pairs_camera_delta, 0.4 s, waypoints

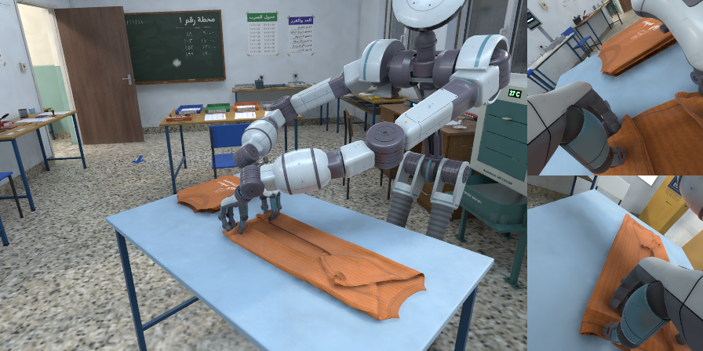R 25 154 1454, 4 94 35, 60 25 -76, 25, tips 21 34 154, 30 79 155, 6 78 155. L -104 197 1353, 4 93 36, 76 20 -62, 24, tips 21 -35 153, 30 -80 155, 6 -80 154. Base. Camera 666, -4 -94 -34

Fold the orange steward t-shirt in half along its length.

R: position x=+3 y=+5 z=-3 rotation rx=+0.0 ry=+0.0 rz=-0.2 grip=-17 thumb thumb_x=+0 thumb_y=+9 thumb_z=+0 index index_x=+0 index_y=-9 index_z=+0 middle middle_x=+0 middle_y=-9 middle_z=+0 | L: position x=+5 y=+5 z=-4 rotation rx=+0.1 ry=+0.0 rz=-0.1 grip=-13 thumb thumb_x=+1 thumb_y=-6 thumb_z=+0 index index_x=+0 index_y=+9 index_z=+0 middle middle_x=+0 middle_y=+6 middle_z=+1 | base forward=+0 left=+0 turn_left=+0.0
